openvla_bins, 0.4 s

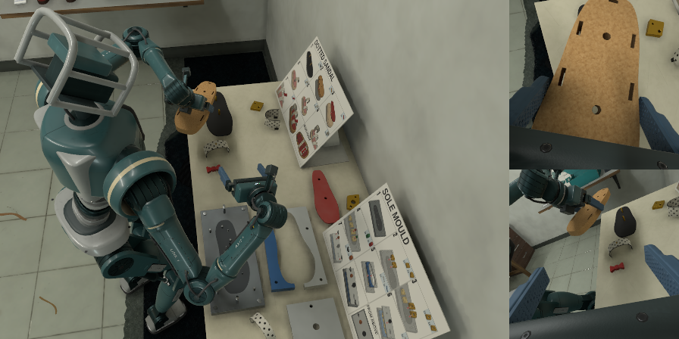R -38 2 1205, -39 -53 75, 91 -8 41, 110. L -204 -227 1495, 16 4 99, 95 27 -17, 99. Base. Camera 1251, 2 -60 -80

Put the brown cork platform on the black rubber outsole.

128 128 128 128 128 128 255 97 123 185 131 84 70 213 128 128 128
